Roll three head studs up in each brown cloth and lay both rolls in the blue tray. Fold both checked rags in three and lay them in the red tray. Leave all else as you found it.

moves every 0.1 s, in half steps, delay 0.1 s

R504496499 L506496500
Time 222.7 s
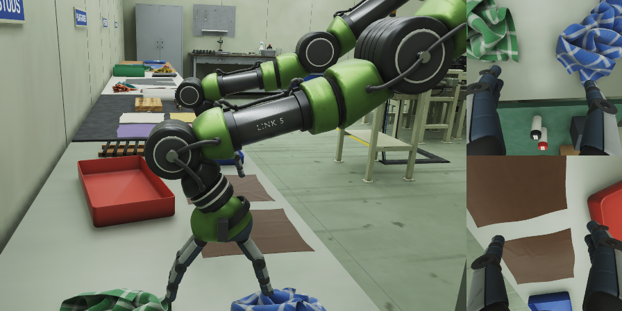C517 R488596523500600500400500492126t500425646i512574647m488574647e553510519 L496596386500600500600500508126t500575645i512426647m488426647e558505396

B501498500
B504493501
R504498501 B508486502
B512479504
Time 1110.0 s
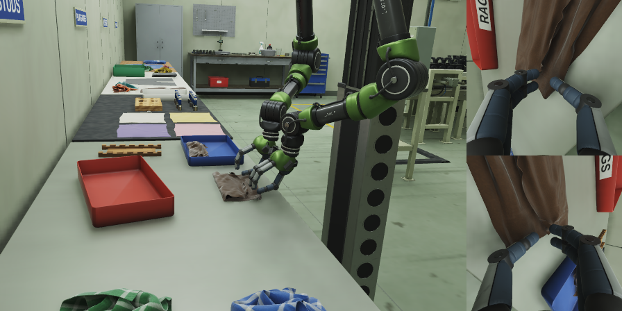C517 R509618599431571488428431503017t500483646i512516647m488517646e571524672 L521618554432571482564569533017t500517645i512484647m488484647e605524508

R504492499 L503494499t500509500i500491500m500492500
R506484500499500502500 L507486498501500498500m500491500
R507472498499498504500 L511478493
R508466496500498506500 L514472490503500497500
R501464484501496509500 L513472485504500495500
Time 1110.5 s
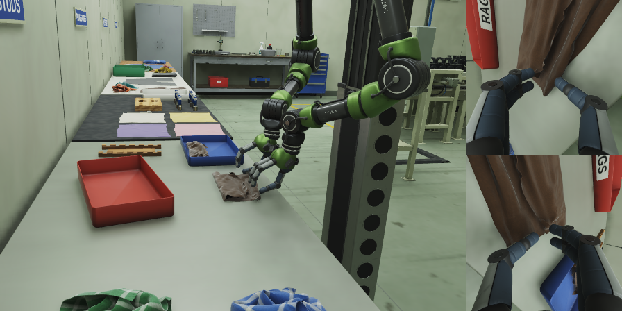C517 R510615598430571487429430503017t500483646i512516647m488517646e571523673 L522616554433572483564569533033t500526645i512476647m488476647e606524508

R495468469504494514500 L510472482504498493500
R487472451505492516500 L506474475506494487500
R481476437507490517500 L504476468508490484500
R476480427507490517500 L501480460509486480500
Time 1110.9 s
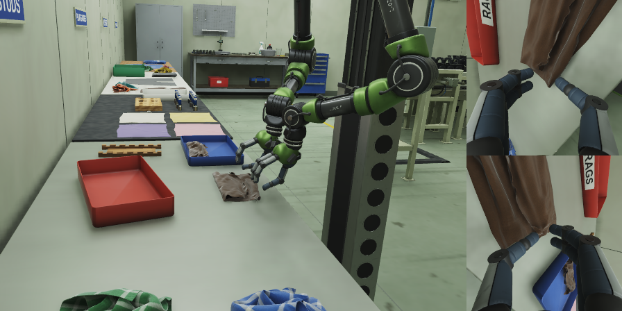C517 R509609592425565486434424498017t500483646i512516647m488517646e566524673 L524611550437576484568564537034t500526645i512475647m488475647e612522509

R472484425507490517500 L501480454509484478500
R472490432505490516500 L500482449509484478500
R471496440504492512500 L499484447509484478500
R469502446503494509500 L499488447509484478500
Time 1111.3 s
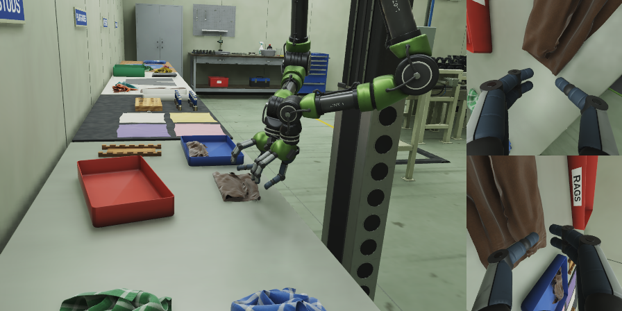C517 R505608582421559484441420493017t500483646i512516647m488517646e562527667 L524609543447583483571555545034t500526645i512475647m488475647e616522516

R466506449502496507500 L498490449509482478500
R466510455502496507500 L496492454509482478500
R468510458503496505500 L494496460509480480500
R473512466503496505500 L493498464511480480500
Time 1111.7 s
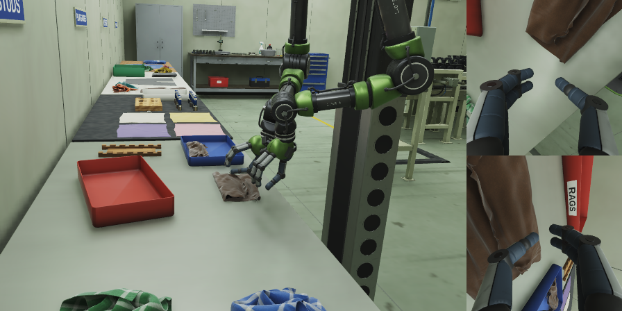C517 R499608575419556483445417491017t500483646i512516647m488517646e560529659 L524607536459590483572543554034t500526645i512475647m488475647e616523528

R479514474501496504500 L492500468510478482500
R486516485501496504500 L491502470510478482500
R492518491 L488504473510478482500
R499518497 L489504477509482484500
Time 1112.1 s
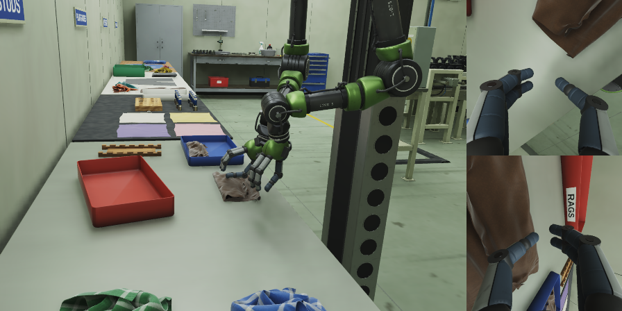C517 R496611570418554482447416489017t500483646i512516647m488517646e558530653 L523608530470594484569533564034t500526645i512475647m488475647e611525534

R500516500 L490504484506486487500
hold
L497502495501494496500
hold
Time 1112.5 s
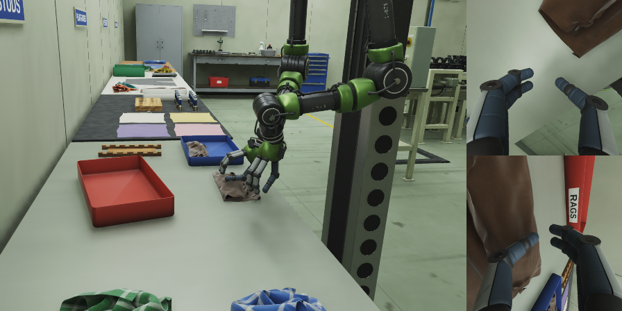C517 R496613570418554482447416488017t500483646i512516647m488517646e558530652 L521608528477596486566526571034t500526645i512475647m488475647e605527536

R502500501 L500500500
L502500501500500500500
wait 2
R502502501
hold
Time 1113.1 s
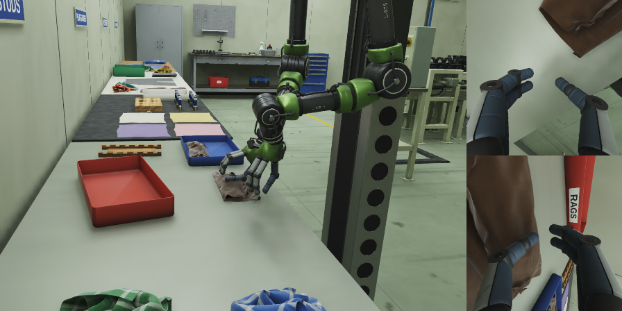C517 R496613570418554482447416488017t500483646i512516647m488517646e558530652 L521608528477596486565526571034t500526645i512475647m488475647e605527536

R502504501
R500504500
R500506500
R500506500
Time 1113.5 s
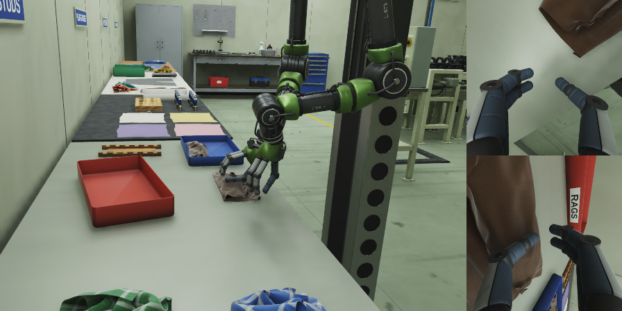C517 R496614570418554482447416488017t500483646i512516647m488517646e557530651 L521608528477596486565526571034t500526645i512475647m488475647e605527536

R502506501
R500506500
R496506501
R488506498t500499500
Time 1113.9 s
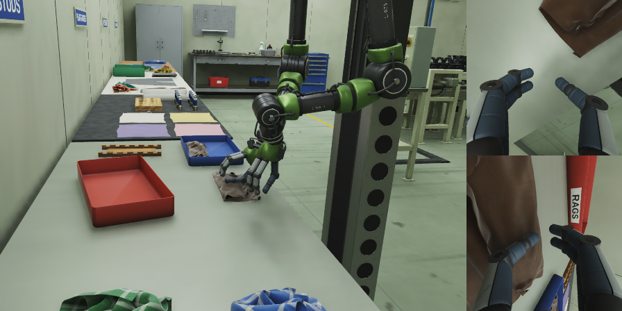C517 R496615570418554481447416489015t500484645i512516647m488517646e557530651 L521608528477596486565526571034t500526645i512475647m488475647e605527536

R484506497t500498500
R480504498t500497501
R480504498t500495501
R480502498
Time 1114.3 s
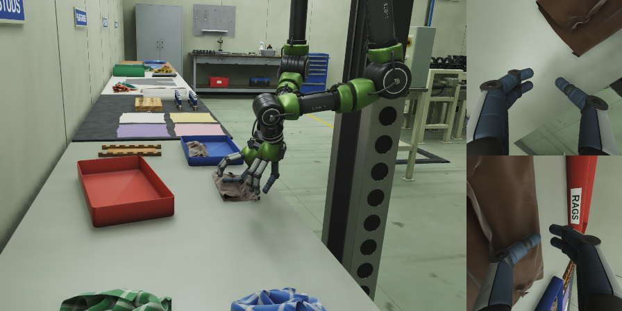C517 R493615569418554481447416488013t500486644i512516647m488517646e557531649 L521608528477596486565526571034t500526645i512475647m488475647e605527536

R480504498t500493502
R480504498t500493502
R478504497t500492502
R478504497t500492502
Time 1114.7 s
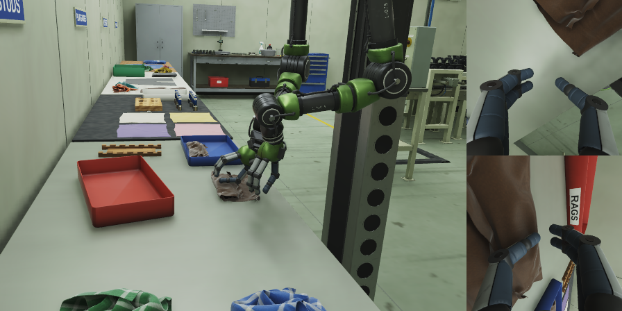C517 R491615569418555481447416489014t500485644i512516647m488517646e557531648 L522608528477596486565526571034t500526645i512475647m488475647e605527536

R478504497
R477504499t500492502
R477506499
R477504499t500492503
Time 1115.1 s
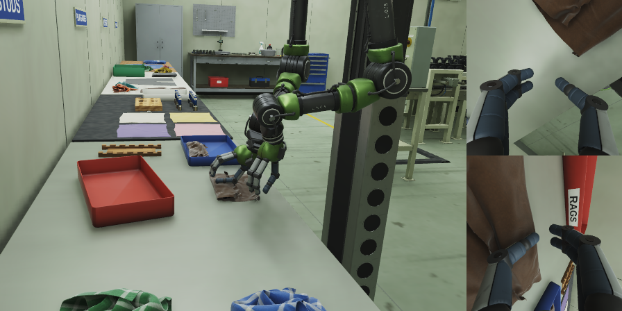C517 R487615568419555481446416489016t500483645i512516647m488517646e556531646 L522608528477596486565526571034t500526645i512475647m488475647e605527536

R479504499
R477504499
R478506497
R478504497
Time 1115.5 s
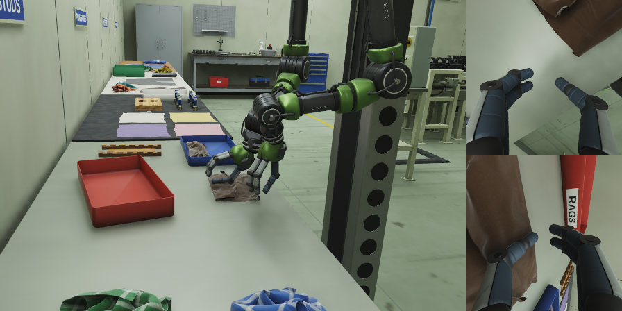C517 R484614567418555481446416488018t500481646i512516647m488517646e556531644 L522608528477596486565526571034t500526645i512475647m488475647e605527536

hold
Rt500495501
hold
hold
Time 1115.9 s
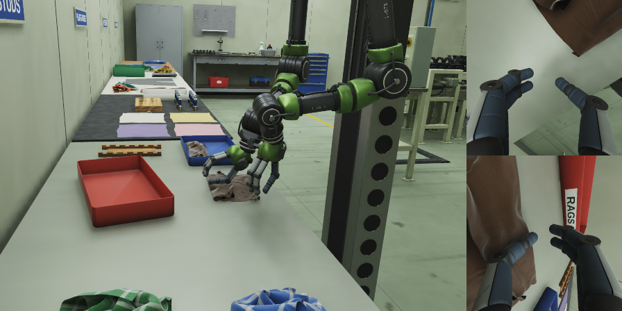C517 R482614567419555482446416488018t500481646i512516647m488517646e555531643 L521608528477596486565526571034t500526645i512475647m488475647e605527536

Rt500496500
hold
hold
Rt500496501
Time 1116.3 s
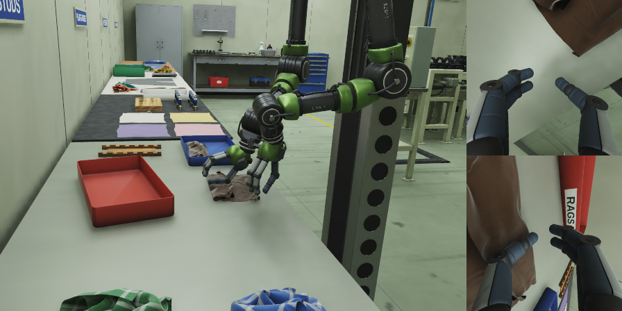C517 R482614567418555482446416488018t500481646i512516647m488517646e555531643 L521608528477596486565526571034t500526645i512475647m488475647e605527536

hold
hold
Rt500497501
hold
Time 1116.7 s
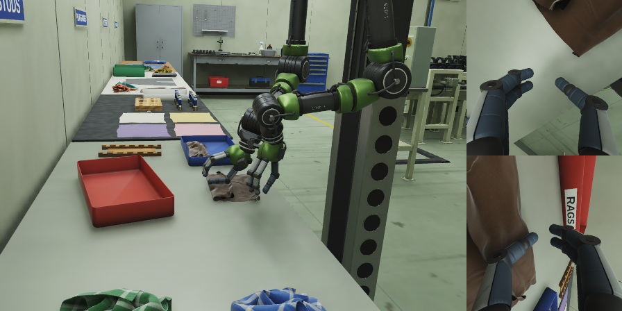C517 R482614567418555482446416488018t500482646i512516647m488517646e555531643 L521608528477596486565526571034t500526645i512475647m488475647e605527536

R501500503t500489500i500508500m500507500 Lt500499500i500502500m500502500
R501492503t500487500 Lt500495499i500504499m500505499
R503484503t500486500 L501500503501502498500t500499500i500502500m500502500
R505474504 L503500505503504499500i500499500m500499500
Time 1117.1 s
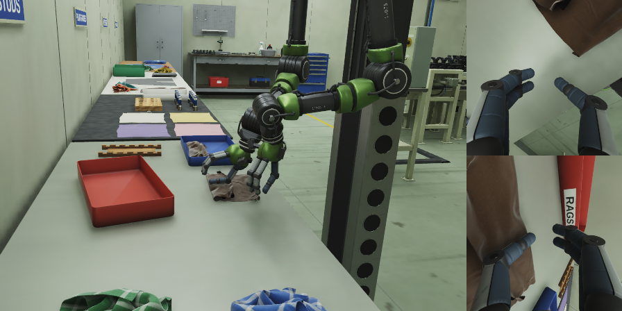C517 R482613567418555482447416489032t500474645i512523647m488523646e556531643 L521608528477596486566526571029t500524645i512477646m488478647e605527536

R512470508502502494500 L503500509503504497500i500499500m500498500
R520472515504508482500t500497500 L502498513503506499500i500499500m500499500
R535476528504512470500t500505500 L501498515
R551480544504516461500t500507500 L503500518501506498500
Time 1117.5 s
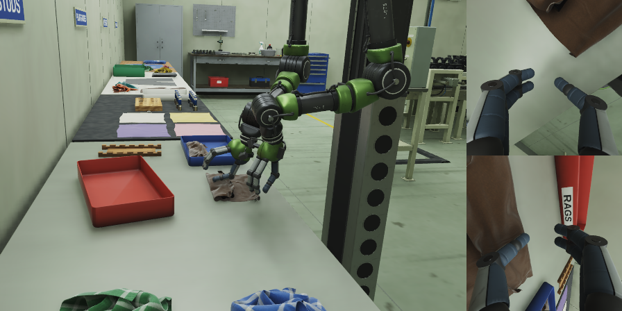C517 R484610568421559484442419489039t500468645i512524647m488524646e557531645 L522608529478597488568524570032t500525645i512476646m488476647e604527536

R565484557506518458500 L501502523502508494500
R574486569506518458500 L498502531504512493500
R579490568506516456500 L496504543505516491500
R577494566506516456500 L495508559506522489500
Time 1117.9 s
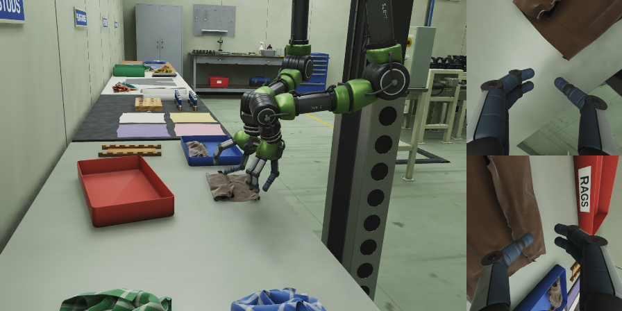C517 R494608577434575492425434493032t500474645i512524647m488524646e560530650 L521609533480597490571521567032t500525645i512476646m488476647e603528534

R575498559504514455500 L494512570504524487500
R575504554502512454500 L493514573504526487500
R574510550499510453500 L493516565504524487500
R573516547499510453500 L495516553506520489500
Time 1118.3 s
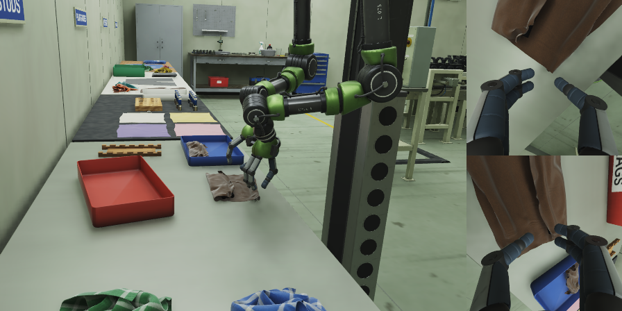C517 R506608587454589498411454498032t500475645i512524647m488524646e564529655 L520611543485599494580515558032t500525645i512476646m488476647e598529531

R568520542499510453500 L497514541506516489500
R560524535499510453500 L499514535505512491500
R550526527497508457500 L499516529503510491500
R538528519497504463500 L499516523503510491500
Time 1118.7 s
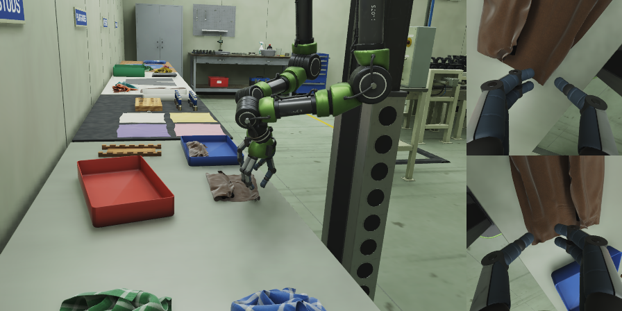C517 R517611593478597499403478503032t500475645i512524647m488524646e568529656 L520613550491600498586509551032t500525645i512476646m488476647e592530530

R529528514499502472500 L501516517503508491500
R520526509499500479500 L501512511503508492500
R513520504501500485500 L502510507
hold
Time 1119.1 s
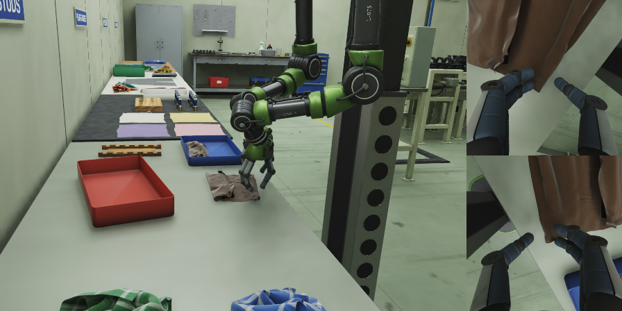C517 R521616595493600498400493504032t500475645i512524647m488524646e567529653 L520616553496600499588504547032t500525645i512476646m488476647e587531530

hold
hold
hold
R492502499501500496500 L501504498501500496500
R484506499501502492500 L501510498
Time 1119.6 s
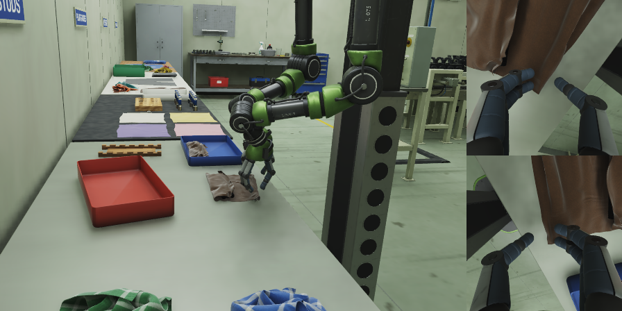C517 R522617595495600499400496504032t500475645i512524647m488524646e566530651 L520616553496600499589504546032t500525645i512476646m488476647e586531530

R478508497501502490500 L501514498502500494500
R480510498501502490500 L503516499502500494500
R486514498503500492500 L503516499503500492500
R490516499 L502516501503500492500
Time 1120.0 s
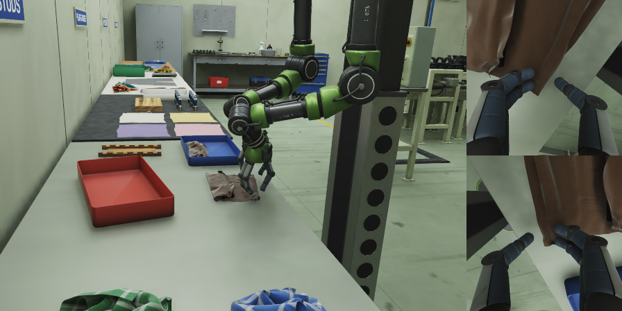C517 R519618595501600499400501505032t500475645i512524647m488524646e562531647 L520618553499600500589501546032t500525645i512476646m488476647e584531531

hold
L502506501
R500502500
hold
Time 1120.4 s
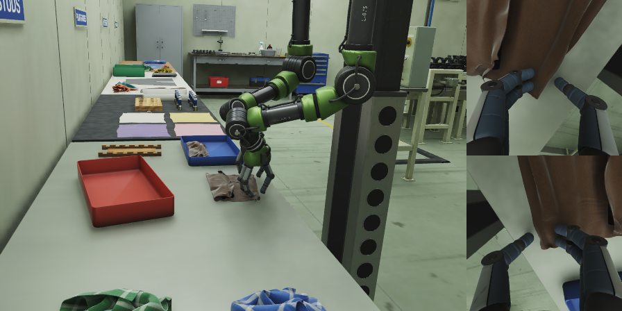C517 R518620595502600500400502505032t500475645i512524647m488524646e561531646 L520620553502600501589498546032t500525645i512476646m488476647e582531531

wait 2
R502502501 L500500500
R502504501 L502502501
R502506501 L502504501
R502508501
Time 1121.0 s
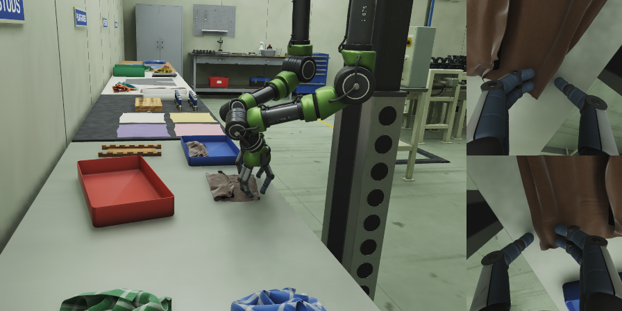C517 R518621595502600500400502505032t500475645i512524647m488524646e561531645 L520620553502600501589497546032t500525645i512476646m488476647e581531531

R502508501
R504508501
L502502501
R504506501m500501501 L500504500
hold
Rm500502501
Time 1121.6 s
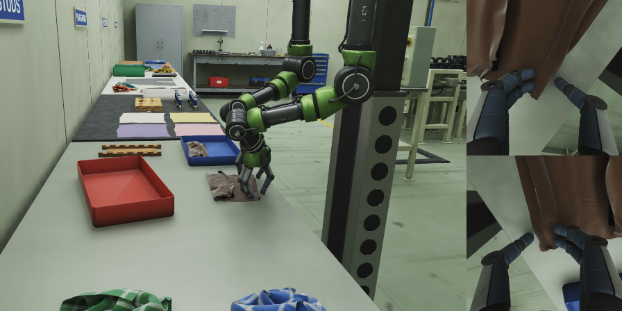C517 R518621595501600500400501505031t500475645i512523646m488523646e560531645 L520621553502600501589498546031t500525645i512477646m488477646e581531531

L503502499
Ri500502501
hold
Li500499501m500499501
Rt500504500i500498501m500498501 Lt500497500i500503500m500503500
R502506501t500505500i500496501m500496501 L500502500t500496500i500504500m500504500
R499504502t500505500 L497502497t500496500i500505500m500505500
R497506503t500505500i500496500m500496500 L495502496t500496500i500504500m500504500
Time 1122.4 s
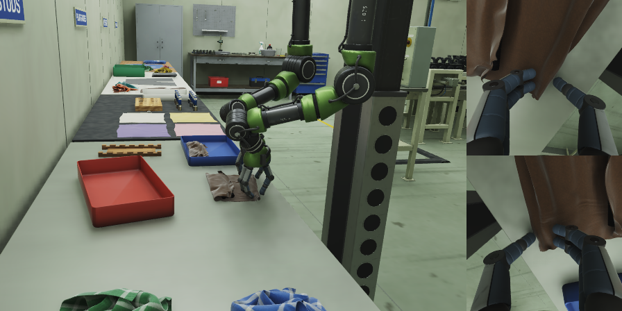C517 R517621594501600500400501505025t500478645i512520646m488520646e560531645 L520621553502600501589498546026t500522645i512479646m488479646e581531531

R495506503t500505500i500496500m500496500 L495502496t500496500i500504500m500504500
R495504503t500505500i500496500m500496500 L495502496t500496500i500504500m500504500
R495504503t500505500i500496501m500496501 L495502496t500496501i500504501m500504501
R495506503t500505500i500497501m500497501 L495502496t500496501i500504501m500503501
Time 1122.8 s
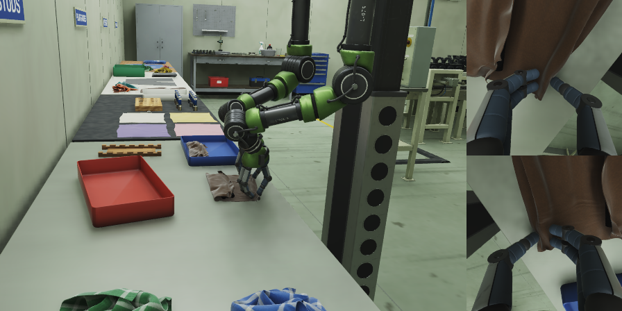C517 R516621595502600500400502505013t500484645i512515646m488515646e560531644 L518621552502600501589498546015t500517645i512485646m488485646e580531532

R495506503t500505500i500496501m500496501 L495504496t500495500i500504500m500504500
R495506503t500505500i500496500m500496500 L495504496t500494499i500505500m500504500
R495506503t500505500i500496500m500496500 L495504496t500494499i500505500m500504500
R493506502t500505500i500496500m500496500 L495504496t500495500m500504501
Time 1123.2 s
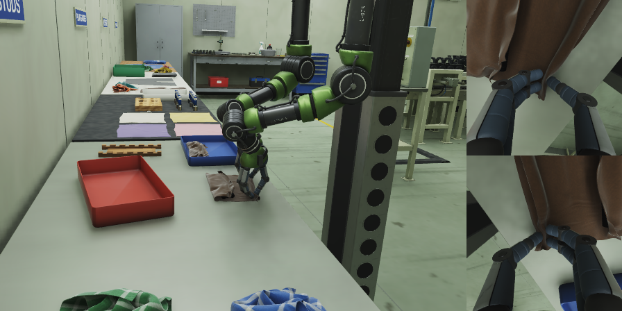C517 R515621595502600500400502505003t500490645i512510646m488510646e559531644 L517621551502600501589498546005t500512645i512490646m488490646e579531532

R493504502t500505500i500496500m500496500 L497504497t500496501i500504501m500504501
R493504502t500505500i500496500m500496500 L499504497t500496500i500504500m500504500
Rt500505500i500496500m500496500 Lt500495500i500504500m500504500
R497506501t500505500i500496500m500496500 Lt500494500i500505500m500505500
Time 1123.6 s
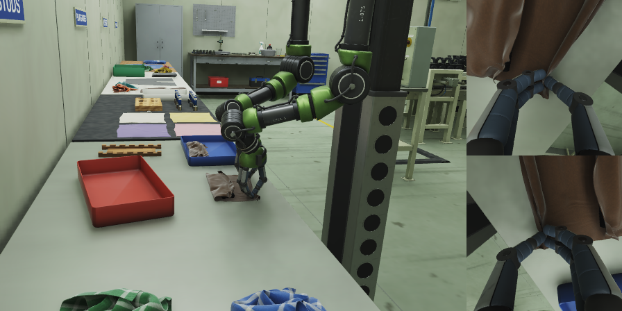C517 R514621595502600500400502505000t500494646i512507647m488506646e558531643 L517621551502600502589498546000t500508646i512494647m488494647e578531532

Ri500495500m500495500 L501504498i500506500m500505500
Rt500502499i500494500m500495500 Lt500493497i500505498m500505498
R499506502t500506497i500496498m500496498 Lt500483492i500513494m500513494
Rt500516493i500489495m500490495 Lt500475486i500519490m500519490
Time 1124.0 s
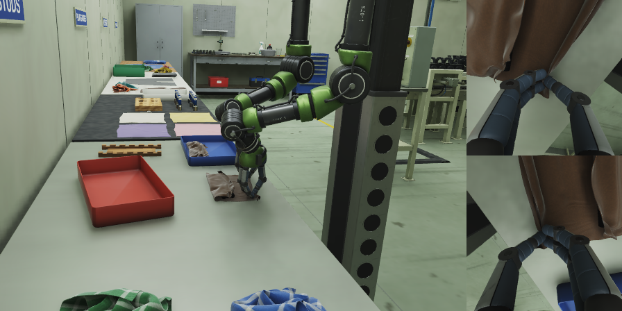C517 R514621595502600500400502505000t500493647i512505648m488504648e558531643 L516621551502600502589498546000t500508647i512495648m488495648e578531532

Rt500524487i500484491m500484491 Lt500474484i500520489m500520489
Rt500525485i500481490m500482490 Lt500474485
Rm500483491 Lm500520490
Rt500524486
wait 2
R501502503499500502500 L502502501499500502500
R501498503 L502498501
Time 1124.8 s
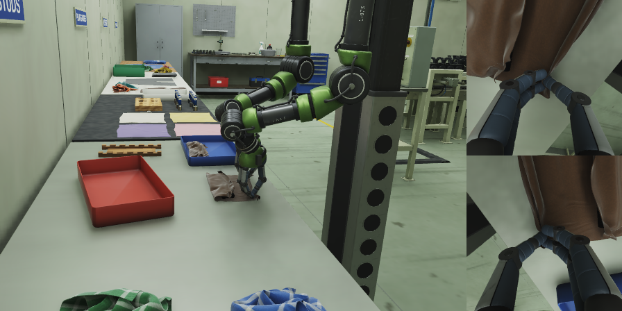C517 R514621595502600500400502505000t500496646i512505647m488502646e558531643 L516621551502600502589497546000t500507647i512496647m488495647e578531532

R499490502499500504500 L500494500499500504500
R497484501500500506500 L500490500498500506500
R496478501499500508500 L500486500497500508500
R494476500499500508500 L500484500497500508500
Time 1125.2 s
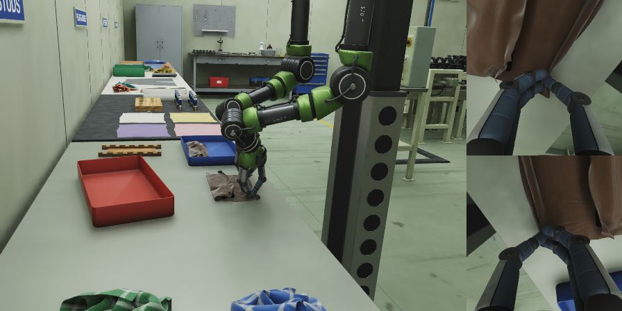C517 R513620595500600499400500505000t500496646i512505647m488502646e559531644 L516620551501600501589499546000t500507647i512496647m488495647e579531532

R492476499497500509500 L501482498497500508500
R485476499497500509500 L496482499497500508500
R480476498499500510500 L492482497497500508500
R473476498499500510500 L490482499497500508500
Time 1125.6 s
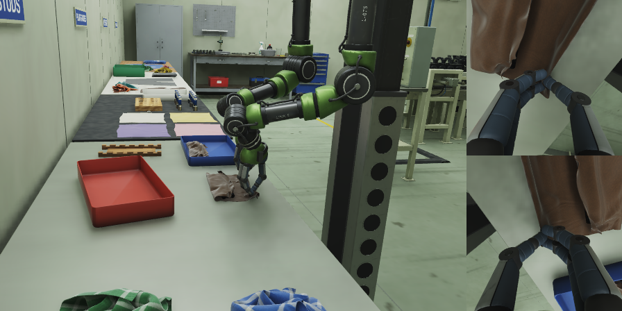C517 R512616595496600498400496505000t500496646i512505647m488502646e561531646 L516618551496600500589503546000t500507647i512496647m488495647e582531531

R470478496499500510500 L486482498
R465480497499500510500 L484482499498500506500
R465486497 L480484498500500506500
R465490497500500506500 L480486498499500508500
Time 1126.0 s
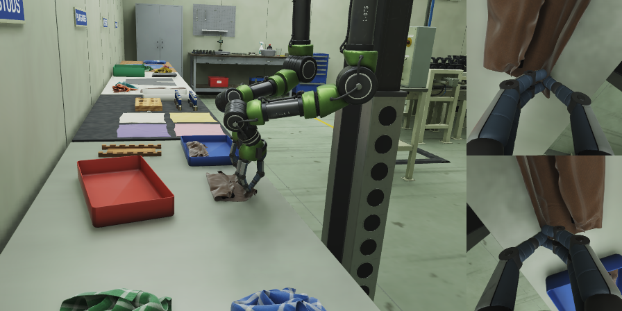C517 R507613594490599497401490505000t500496646i512505647m488502646e561531645 L513615550493600499589507546000t500507647i512496647m488495647e583531531

R465494497499500504500 L478490497
R464496494 L478494497
R464498494 L476496496499500504500
R462498494497500501500 L476498496501500503500
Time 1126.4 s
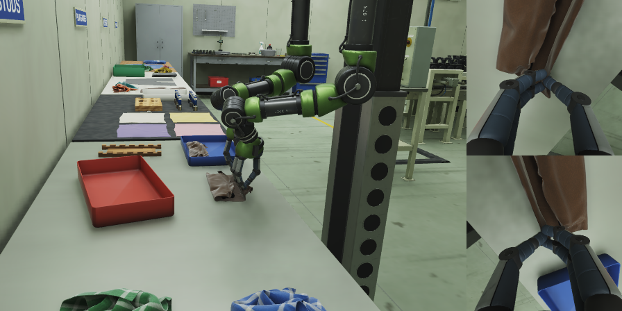C517 R501612593488599497401488505000t500496646i512505647m488502646e558531642 L509613550490599499588510546000t500507647i512496647m488495647e581531531

R463498496 L474498496
R463498496 L476498496
R466498495 L478498495
R470500496500500500500 L482500496
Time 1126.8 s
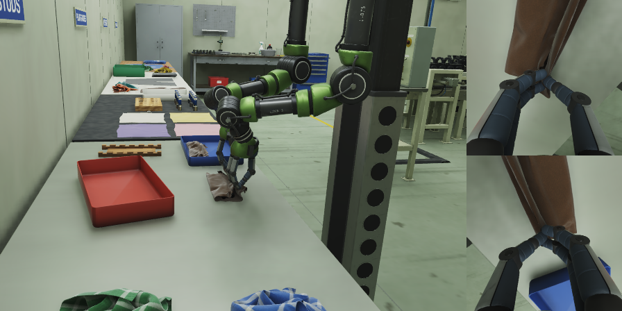C517 R495611592488599496401488505000t500496646i512505647m488502646e555531640 L505613549489599499588510546000t500507647i512496647m488495647e578531532

R472502495499500497500 L484500497502500501500
R473502498 L486500498
R474504496499500496500 L486500498503500499500
R476504496 L486502498
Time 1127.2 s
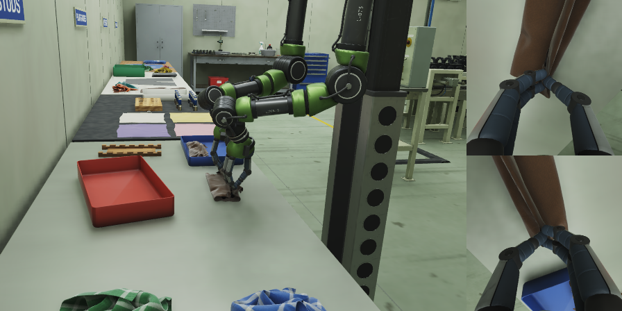C517 R490612591489599495401489505000t500496646i512505647m488502646e551531638 L503613549489599500588510546000t500507647i512496647m488495647e576531532

R476508496501500496500 L488502498501500498500
R478508497 L489504496501500498500
R480510498501500496500 L491504497501500498500
R482510498 L492504497501500498500
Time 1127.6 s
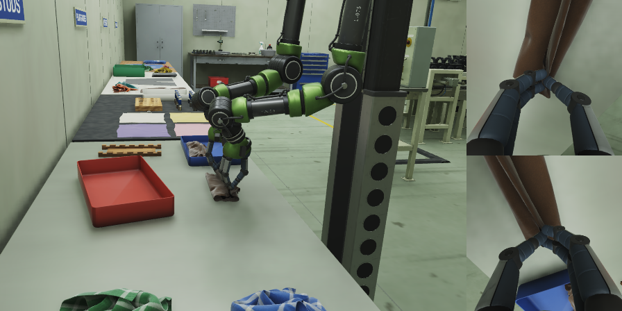C517 R486613591491599495401491505000t500496646i512505647m488502646e545531635 L500614548490599501588509546000t500507647i512496647m488495647e572531532

R484508499499500497500 L494504498501500498500
R487506500
R494504500 L500502500501500498500
hold
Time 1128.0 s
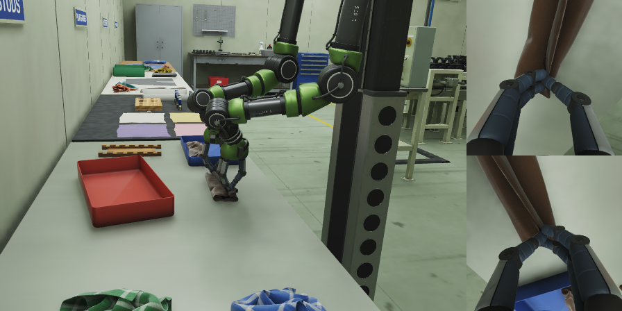C517 R483614590492600495400493505000t500496646i512505647m488502646e542530633 L499614548491600501588508546000t500507647i512496647m488495647e570531533

hold
hold
hold
R502502501503500497500 L503502499
R502504501504500495500 L501504498499500497500
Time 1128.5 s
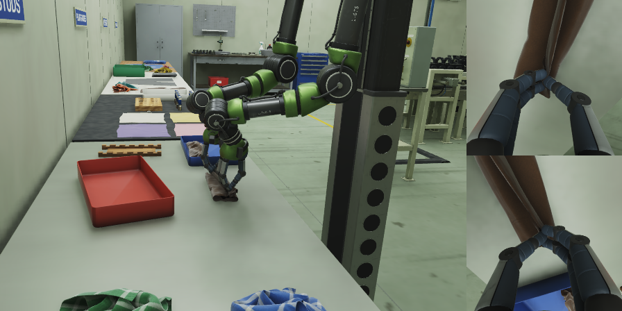C517 R483615590492600495400493505000t500496646i512505647m488502646e542530633 L499614548491600501588507546000t500507647i512496647m488495647e570531533

R502506501504500493500 L501508498500500494500
R504506499 L500508500501500492500
R510506501502500494500 L504508501500500494500
R518504504 L508504501
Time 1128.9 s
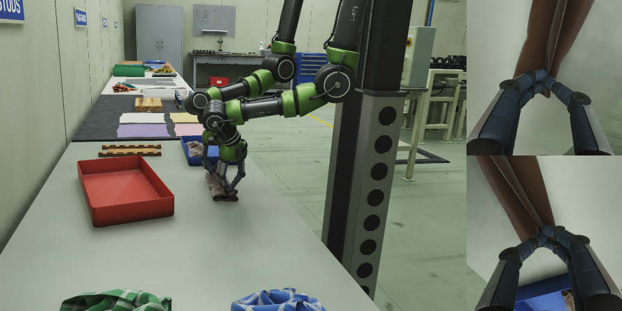C517 R483616590495600496400496505000t500496646i512505647m488502646e540530632 L498615548494600501589505546000t500507647i512496647m488495647e568531533

R525500506 L514502502
R532498506 L520500504
R535498507 L524500504
R535500507 L526500504
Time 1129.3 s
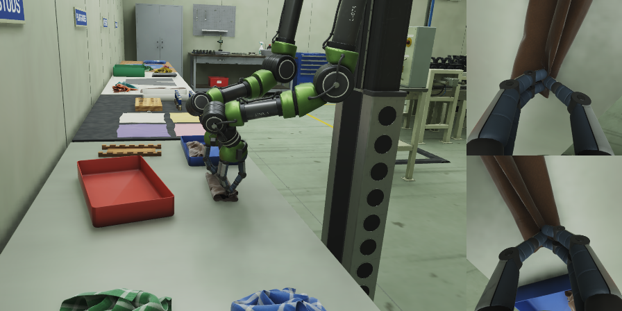C517 R486616591497600497400497504000t500496646i512505647m488502646e541530633 L500616548495600501589504546000t500507647i512496647m488495647e568531533

R535500507 L526500504
R534500507 L523498506
R532500506 L524500504
R532500506 L522500503
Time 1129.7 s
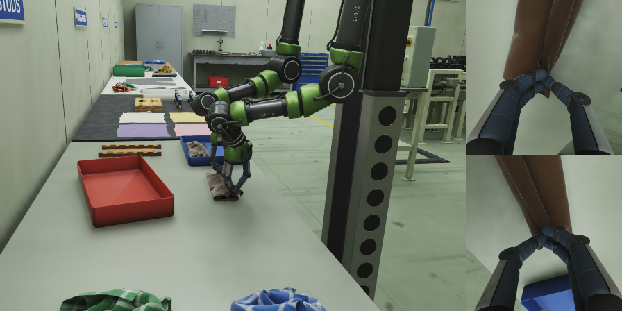C517 R491616592497600497400497505000t500496646i512505647m488502646e546531635 L504616549495600501589504546000t500507647i512496647m488495647e572531532

R530500506 L520500502
R532500506 L520500502
R530500506 L522500503
R530500506 L520500504
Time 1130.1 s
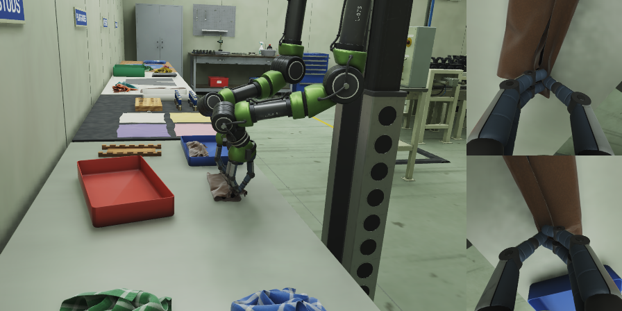C517 R497616593497600497400497505000t500496646i512505647m488502646e551531638 L507616550495600501589504546000t500507647i512496647m488495647e575531532

R525500506 L518500504
R522500505 L514500502
hold
hold
